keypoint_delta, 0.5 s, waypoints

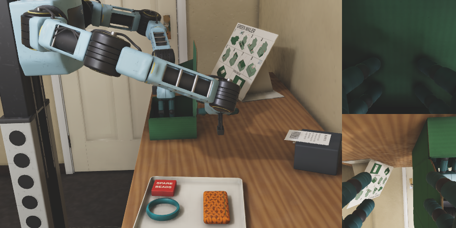R 118 401 1146, -1 43 90, -100 -3 1, 61, tips 19 -39 131, 19 39 131, -19 39 131, -19 -39 131. L -37 516 1379, 0 100 0, -2 0 -100, 41, tips 18 28 131, 19 -29 131, -19 -29 131, -19 28 131. Base. Camera 534, -2 34 94, 100 5 0

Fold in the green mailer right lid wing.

R453498513506501499497501500t500499500i500501500m500500499r500499500 L501511501500500503500500494t500499500i500501500m500502501r500500500 B500500500
